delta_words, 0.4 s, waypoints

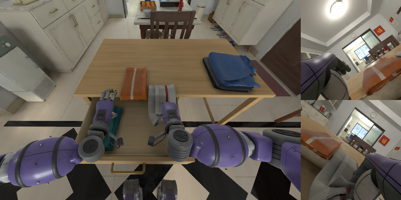R 69 452 249, 1 90 43, 0 -43 90, 4, tips 16 21 124, 20 39 121, 5 40 121, -13 47 122. L -172 423 281, 0 67 74, -1 74 -67, 96, tips 15 12 123, 21 -104 125, 4 -106 125, -12 -107 121. Base. Head 0 54. Camera 1215, 0 81 58, 100 0 0

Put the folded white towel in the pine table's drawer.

R down 27 near 29 tipnear 11 close 4t504540483i498485490m501494497r500501500 L right 0 close 1t500499500i500499499m500500500r500500500 B500500500
